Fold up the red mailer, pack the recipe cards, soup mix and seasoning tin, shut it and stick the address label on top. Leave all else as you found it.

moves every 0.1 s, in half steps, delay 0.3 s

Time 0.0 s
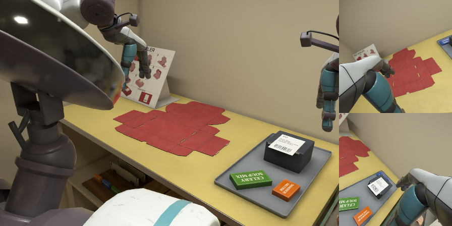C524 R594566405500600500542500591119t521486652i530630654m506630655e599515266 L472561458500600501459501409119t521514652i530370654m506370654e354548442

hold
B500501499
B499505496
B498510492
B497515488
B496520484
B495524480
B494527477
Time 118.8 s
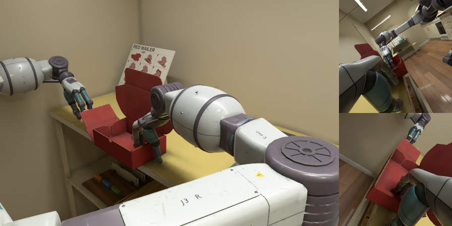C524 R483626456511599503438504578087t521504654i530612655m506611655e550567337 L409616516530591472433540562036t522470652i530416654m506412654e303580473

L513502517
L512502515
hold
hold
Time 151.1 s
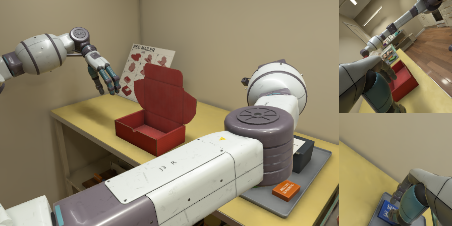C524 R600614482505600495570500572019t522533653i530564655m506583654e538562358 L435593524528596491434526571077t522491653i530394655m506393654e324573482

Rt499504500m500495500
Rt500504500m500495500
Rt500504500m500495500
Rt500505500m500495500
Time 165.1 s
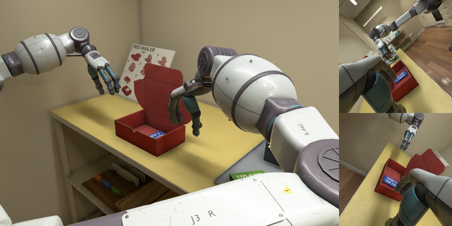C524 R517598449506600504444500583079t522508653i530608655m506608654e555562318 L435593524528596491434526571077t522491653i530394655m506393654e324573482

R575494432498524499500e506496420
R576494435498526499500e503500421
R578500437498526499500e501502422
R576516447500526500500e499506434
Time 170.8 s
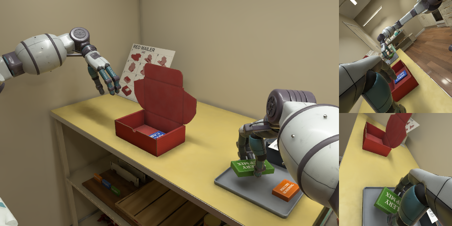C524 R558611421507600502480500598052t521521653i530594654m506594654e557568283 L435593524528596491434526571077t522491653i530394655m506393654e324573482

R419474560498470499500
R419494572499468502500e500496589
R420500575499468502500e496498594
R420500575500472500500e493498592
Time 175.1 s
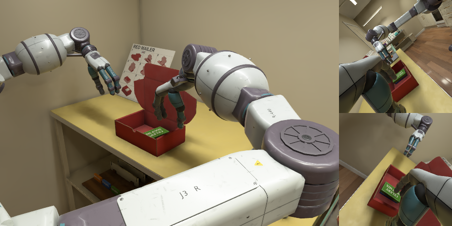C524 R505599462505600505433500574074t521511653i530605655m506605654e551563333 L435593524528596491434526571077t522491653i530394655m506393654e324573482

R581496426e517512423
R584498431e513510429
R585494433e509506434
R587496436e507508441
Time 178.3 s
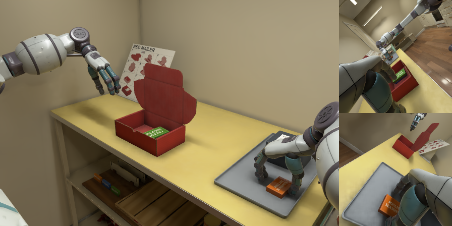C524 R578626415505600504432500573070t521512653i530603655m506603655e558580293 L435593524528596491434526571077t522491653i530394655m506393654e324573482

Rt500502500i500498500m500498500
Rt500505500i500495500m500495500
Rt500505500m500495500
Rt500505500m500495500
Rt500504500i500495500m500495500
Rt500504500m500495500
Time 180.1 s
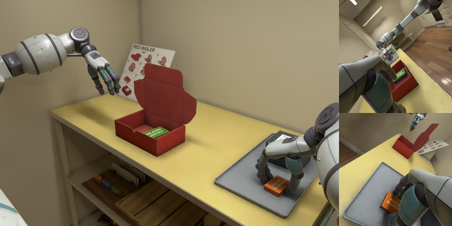C524 R578626415504600505432499573050t521521653i530595655m506588654e558581292 L434593524528596491434526571077t522491653i530394655m506393654e324573482

Ri500493500
Ri500492499
R503504499i500491499
Ri500491499
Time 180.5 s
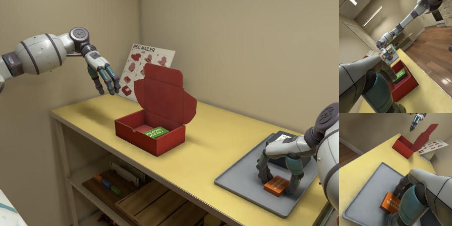C524 R578626415504600505432499573048t521521653i530591656m506588655e558581292 L434593524528596491434526571077t522491653i530394655m506393654e324573482

Rt500505499i500495499m500498499
Rt501515498i500491498m500495499
Rt502523496i500486496m500492498
Rt502525495i500483495
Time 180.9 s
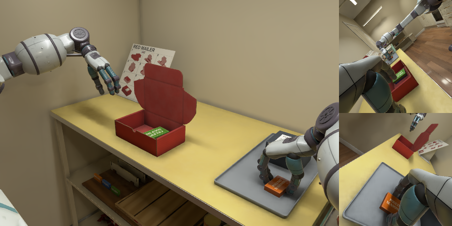C524 R578626415504600505432499573046t521521653i530587655m506588655e558581292 L434593524528596491434526571077t522491653i530394655m506393654e324573482

Ri500482495m501491497
R501496498t502524495
R501488498
R500472500e500482500
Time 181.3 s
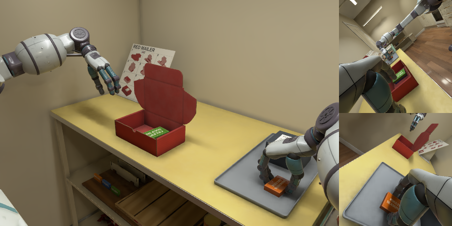C524 R578626415504600505432500573042t521524653i530586655m506586654e558581292 L435593524528596491434526571077t522491653i530394655m506393654e324573482

R499458502e501478504
R499452502e501478504
R500460500
R500476500
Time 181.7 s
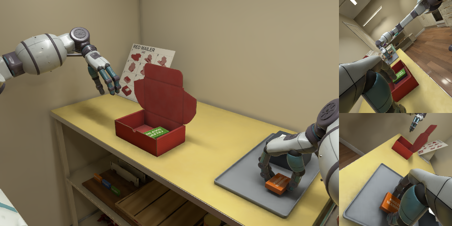C524 R578619415505600505432500573042t521523653i530586655m506586654e558578293 L435593524528596491434526571077t522491653i530394655m506393654e324573482

R500492500
hold
hold
R486472497
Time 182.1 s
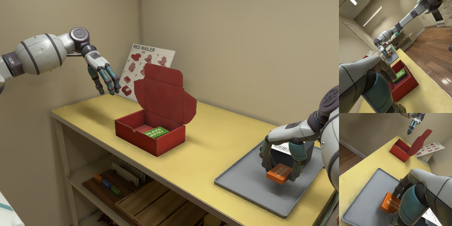C524 R578615415505600505432500573042t521523653i530586655m506586654e558576293 L435593524528596491434526571077t522491653i530394655m506393654e324573482

R470442494
R454422498e498468487
R443424506e499466497
R429442525e499474510
R418470543e500484525
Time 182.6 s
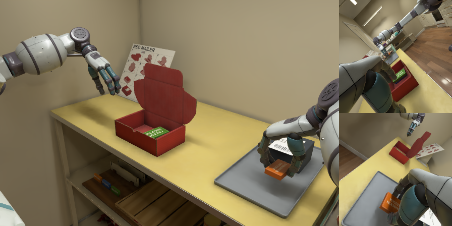C524 R574607414505600505432500573042t521523653i530586655m506586654e558572291 L435593524528596491434526571077t522491653i530394655m506393654e324573482

R417488555e499490534
R415498558e499496540
R415500558502502501500e498492544
R415500558e497492547
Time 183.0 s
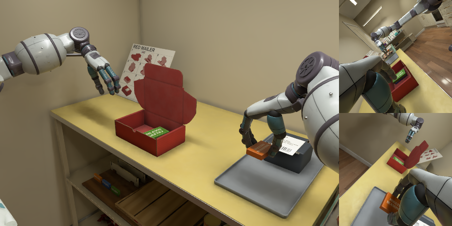C524 R558597420505600504432500573042t521523653i530586655m506586654e558567296 L435593524528596491434526571077t522491653i530394655m506393654e324573482

R417498559e496492551
R417502561e494492557
R420502564
R421502567t503525495
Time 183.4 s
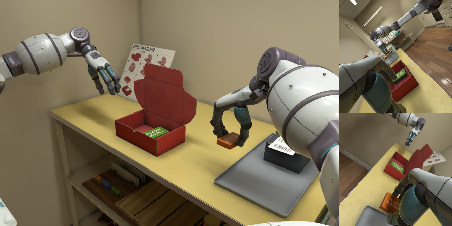C524 R537597435505600504433500574042t521523653i530586655m506586654e557566307 L435593524528596491434526571077t522491653i530394655m506393654e324573482

R424504570e486490569
R425504572
R429504573500502500500
R431504576e475492576
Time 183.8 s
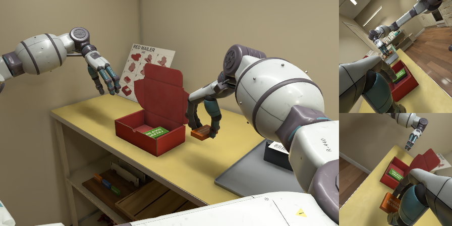C524 R522597447505600504433500574042t522523653i530586655m506586654e554564321 L435593524528596491434526571077t522491653i530394655m506393654e324573482

R432502577e472490579
R431504576e468490578
R432506577e464492577
R432502577e460490575
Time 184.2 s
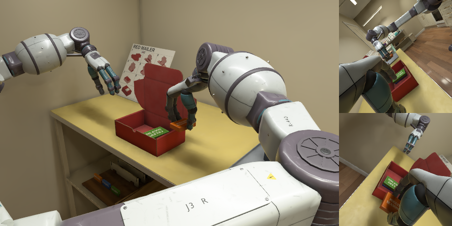C524 R505598466505600504433500574042t522523653i530586655m506586654e548561339 L435593524528596491434526571077t522491653i530394655m506393654e324573482

R436514573e458502575
R442528567e462510565
R464552545e479526539
R487572521e496540513
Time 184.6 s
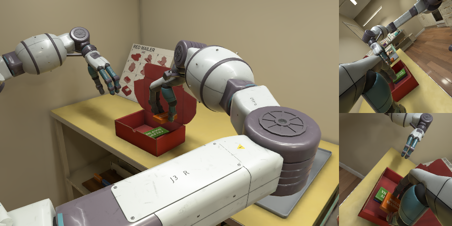C524 R492599480505600504433501574042t522523653i530586655m506586654e540560356 L435593524528596491434526571077t522491653i530394655m506393654e324573482

R504568508e504538499
R506550502e503524497
R502538501e503522497
R500528500e503514497
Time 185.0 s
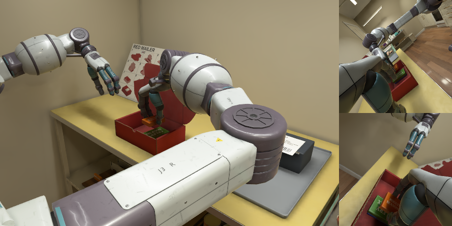C524 R485613489505600504433500574042t522523653i530586655m506586654e536567362 L435593524528596491434526571077t522491653i530394655m506393654e324573482

R500518500
hold
R500502500
hold
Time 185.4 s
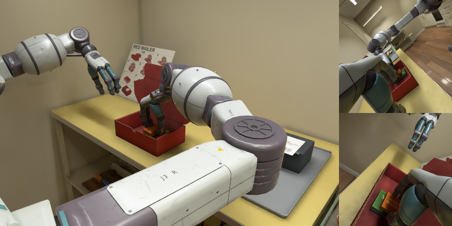C524 R485619489505600504433500574042t522523653i530586655m506586654e537570362 L434593524528596491434526571077t522491653i530394655m506393654e324573482

Rt504529493i499481495m500491497 L504500501500502500500
Rt504533492i499478494m500489497 L519494506501514498500
Rt504534491 L537486510499524496500
L551480513499532496500
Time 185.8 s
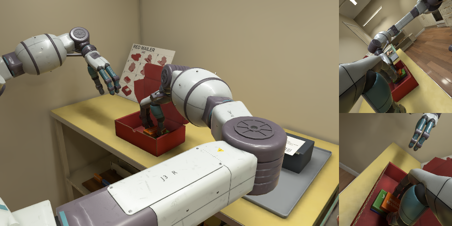C524 R485619489505600504433500574042t522523653i530586655m506586654e537570362 L435593524528596491435526571077t522491653i530394655m506393654e325573482

Ri500477493 L556478514499536496500e615480521
L560478516499538496500
L556478514499536496500
L543486510501528498500
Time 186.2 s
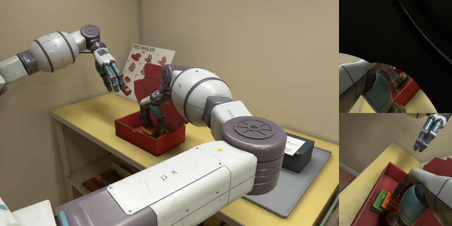C524 R485619489505600504433500574041t522524653i530586655m506586654e537570362 L444589527529594484453529584077t522491653i530394655m506393654e344572487

L527492507502516501500
L517494506502510501500
L515494505500510500500e545480498
L520496502500512500500e540468492
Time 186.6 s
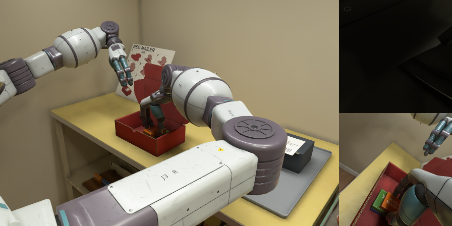C524 R485619489505600505433500574041t522524653i531586655m506586654e537569362 L453585529528593477472530591077t522491653i530394655m506393654e365568488

L523496499500512500500e542450493
L520494502501510498500e537440489
L531500502503506499500e546454490
L547510492503504499500e552478488
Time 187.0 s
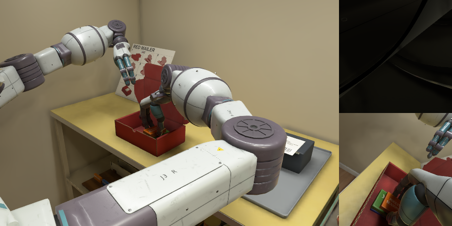C524 R485619489505600505433500574041t522524653i531586655m506586654e537570362 L457584529526593474480531593077t522491653i530394655m506393654e374562487

R500506500e501506498 L552518477500504500500e534500494
R500510500e503512499 L544512470500500500500e504512501
R501514498e503514499 L527510475498488499500e467526510
R499510502t502534491e501502498 L515496488496478494500e442524510
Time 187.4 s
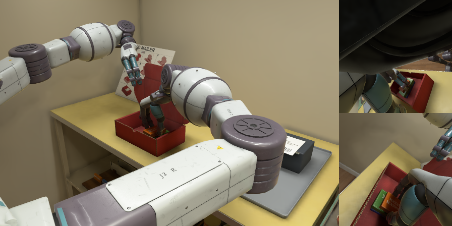C524 R485618489505600505433500574041t522524653i531586655m506586654e536569362 L466585527526593474485531594077t522491653i530394655m506393654e384556485

L502498494494470494500e426528513
R500512500 L499498496492464493500e417540515
L495496496485464493500e411552506
L487496494482464492500e417560508
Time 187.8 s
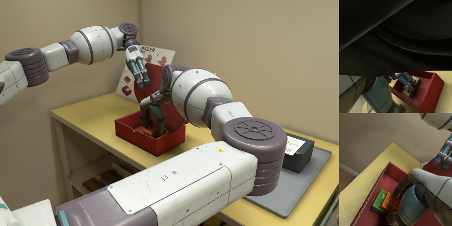C524 R485619489505600505433500575041t522524653i531586655m506586654e537570362 L470586523531592476472533590077t522491653i530394655m506393654e374561487

L486496491480466491500e417564502
L489496488478466491500e419566496
R500514500 L492496485476466490500e424566494
L495496484477468488500e427558491
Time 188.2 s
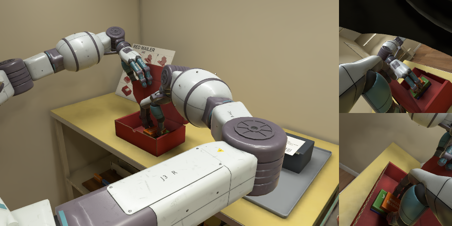C524 R485619489505600505433500575041t522524653i531586655m506586654e537570362 L469585521543587475450545574078t520492653i530394655m506393654e357572488

L498498480477472482500t503498501m499500500e427564484
L501498477477476475500t503497501e438570484
R500516500 L506500477477486473500t504496501m499500500e461576483
L514500477479496474500t503495500e490572486
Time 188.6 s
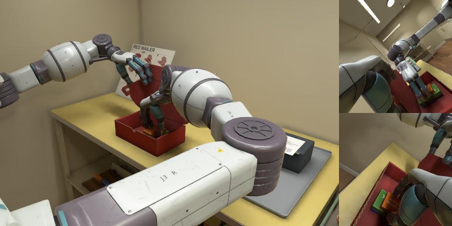C524 R485619489505600505433500575041t522524653i531585655m506586654e537570362 L469584517554580473441559556080t519493653i530394655m506393654e342585486

L521502480485502480500t501496500i500502500m500501500e513560492
L525502483492502487500t500494500i500504500m500502500e523548495
R502518501 L518500491t500498500i500499500m501500500
L504500495m500499500
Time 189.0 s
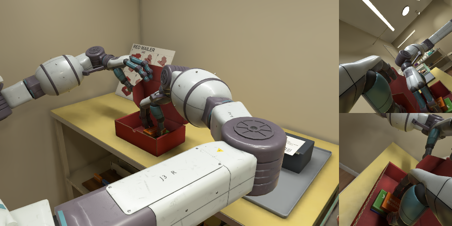C524 R485619489505600505434500575041t522524653i530585655m506586654e537570362 L473583511568565467450575544078t521492653i530395655m505394654e339599483

L476498484e478520491
L452498474e457530484
R500518500 L443502481506500508500e447506487
L447508493513500517500t501498500
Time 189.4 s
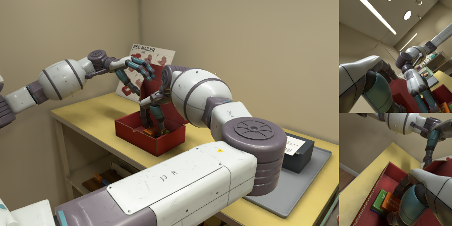C524 R485619489505600505433500575041t522524653i531585655m506586654e537570362 L472582509569564466452576544078t521492653i530393655m506393654e339603482

L458514507520498523500t500499500
L466520514522498528500
L468520519524498529500t500501500
L470520520524498529500
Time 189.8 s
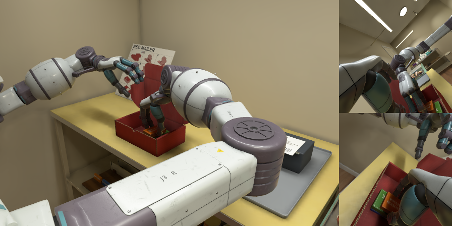C524 R485619489505600505434500575041t521524653i530585655m506586654e537570362 L460584506562573473444566550077t521490653i530393655m506393654e328601480

L470520520524498529500
L472522520524498529500
L470522520524496529500
L471522518524496529500e493470502
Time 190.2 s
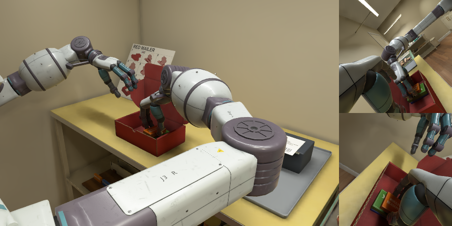C524 R485619489505600505433500575041t521524653i530585654m506586654e537570362 L452589511543590491430540559077t521491653i530393655m506393654e326594481

L471522518524498529500e497470503
L473520518522498528500
L477518518519496525500
L483516513515498520500
